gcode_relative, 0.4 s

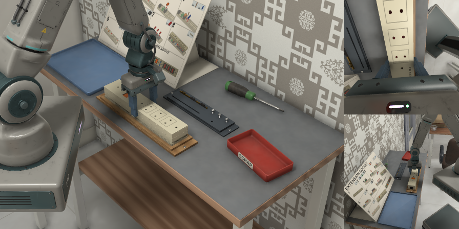R 332 261 45, 0 -1 -100, -75 -66 0, 58. Base. Camera 434 -976 951, -1 80 -60, 100 1 -1

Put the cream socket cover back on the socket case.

G91 G1 X-0.2 Y-0.6 Z-5.8 A0.3 B0.4 C0.0 S51.7
